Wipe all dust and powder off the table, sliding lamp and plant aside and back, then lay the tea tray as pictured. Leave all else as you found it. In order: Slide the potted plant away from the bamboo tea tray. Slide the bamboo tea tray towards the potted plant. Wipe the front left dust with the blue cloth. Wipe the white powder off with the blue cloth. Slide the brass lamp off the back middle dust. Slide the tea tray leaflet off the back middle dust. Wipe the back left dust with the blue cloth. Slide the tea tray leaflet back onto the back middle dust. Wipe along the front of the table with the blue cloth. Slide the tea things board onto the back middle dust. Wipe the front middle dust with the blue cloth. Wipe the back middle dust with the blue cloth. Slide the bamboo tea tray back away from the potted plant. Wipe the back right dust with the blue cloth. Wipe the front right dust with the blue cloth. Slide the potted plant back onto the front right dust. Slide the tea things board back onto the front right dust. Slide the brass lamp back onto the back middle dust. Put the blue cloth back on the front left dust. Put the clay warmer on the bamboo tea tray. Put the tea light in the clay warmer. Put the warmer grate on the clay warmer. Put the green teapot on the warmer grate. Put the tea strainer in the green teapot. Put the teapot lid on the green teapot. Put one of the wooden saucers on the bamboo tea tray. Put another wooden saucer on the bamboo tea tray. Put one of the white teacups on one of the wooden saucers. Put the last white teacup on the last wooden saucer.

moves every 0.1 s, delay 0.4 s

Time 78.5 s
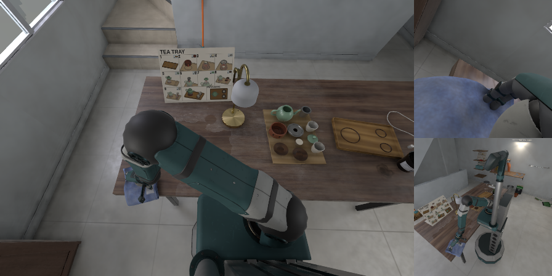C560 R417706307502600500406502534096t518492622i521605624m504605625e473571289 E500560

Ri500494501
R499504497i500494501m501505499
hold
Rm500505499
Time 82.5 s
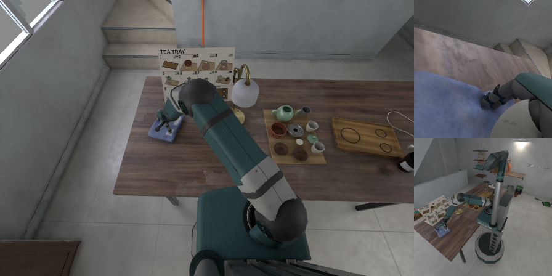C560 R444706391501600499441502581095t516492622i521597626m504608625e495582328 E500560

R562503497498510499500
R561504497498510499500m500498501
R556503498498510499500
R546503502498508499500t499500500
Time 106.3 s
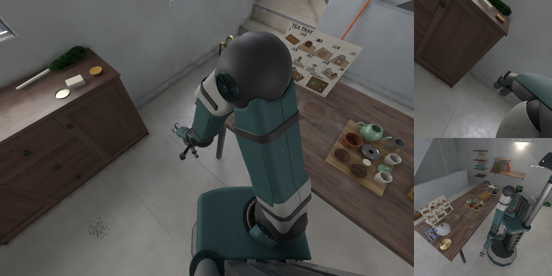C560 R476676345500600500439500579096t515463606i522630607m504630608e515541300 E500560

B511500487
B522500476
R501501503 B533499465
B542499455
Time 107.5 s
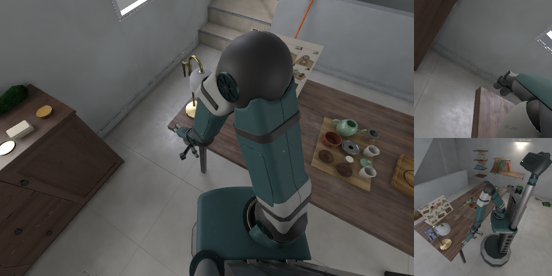C560 R476676345500600500439500579096t515463606i522630607m504630608e517541305 E500560

B561496432
B554497439
B547497448
B538498459
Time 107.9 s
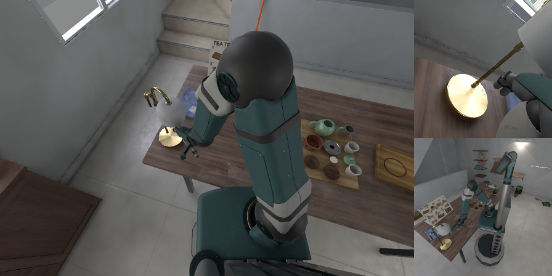C560 R476676345500600500439500579096t515463606i522630607m504630608e517541304 E500560

B528499470
B518499481
R500499498 B509499491
B511499496
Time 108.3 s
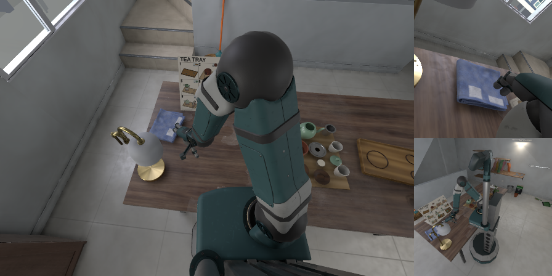C560 R476676345500600500439500579096t515463606i522630607m504630608e515541300 E500560

R500500499 B523499495
B537499495
R500502504 B542499497
B537499499
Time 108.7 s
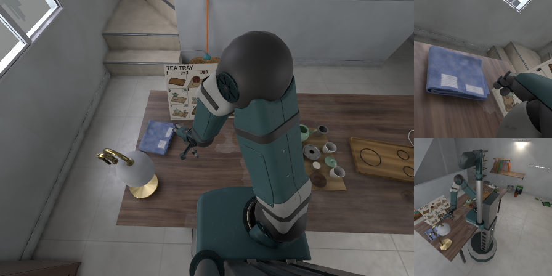C560 R476676345500600500439500579096t515463606i522630607m504630608e515541300 E500560

B521500501
hold
hold
hold
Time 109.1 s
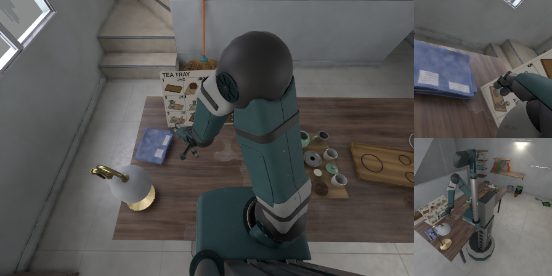C560 R476676345500600500439500579096t515463606i522630607m504630608e515541301 E500560

hold
hold
hold
hold
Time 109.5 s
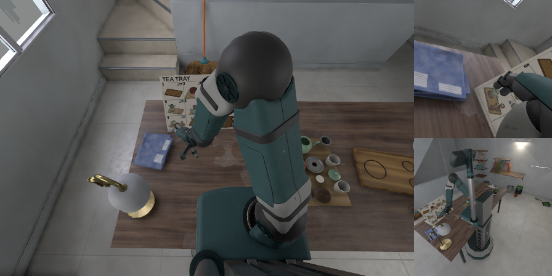C560 R476676345500600500439500579096t515463606i522630607m504630608e515541301 E500560

hold
hold
hold
B501500500
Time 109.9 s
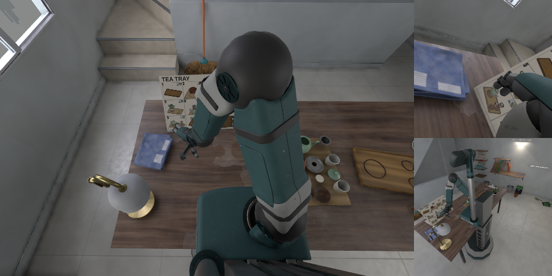C560 R476676345500600500439500579096t515463606i522630607m504630608e515541300 E500560

B506500500
B511500500
B511500502
hold
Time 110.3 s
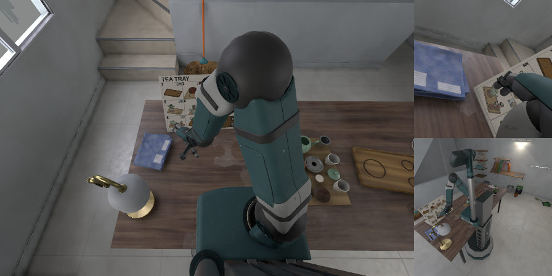C560 R476676345500600500439500579096t515463606i522630607m504630608e515541300 E500560

hold
hold
hold
hold
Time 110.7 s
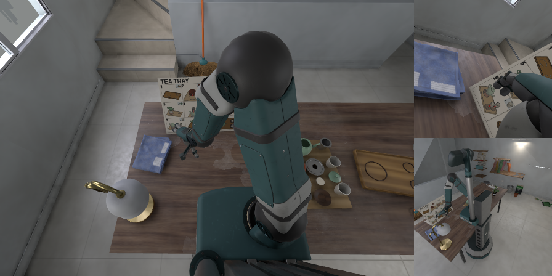C560 R476676345500600500439500579096t515463606i522630607m504630608e515541299 E500560

hold
hold
hold
hold
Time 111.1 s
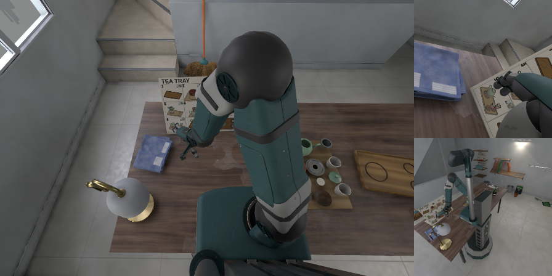C560 R476676345500600500439500579096t515463606i522630607m504630608e515541300 E500560

Rt500502503i500497504m500499502
Rt503509509i500491510m500494507
Rt501517513i500484513m500490510
Rt500519513i500479513m500481514
Rt501515508m500486509
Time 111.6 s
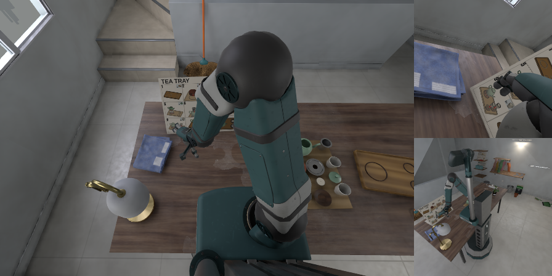C560 R476676345500600500439500579096t515463606i522630607m504630608e515541300 E500560

Rt502509504i500491504m500487506
Rt499504502m500493503
Rt499502501
Rt498501500
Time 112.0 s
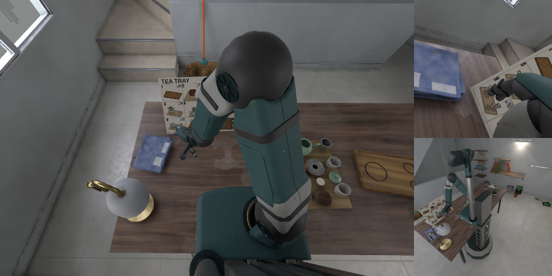C560 R476676345500600500439500579096t516481620i521612622m504616621e515541300 E500560

hold
hold
R500488504499501500500t500514502i500485502m500491500
R500475511499503500500t500518502i500483502m500488500
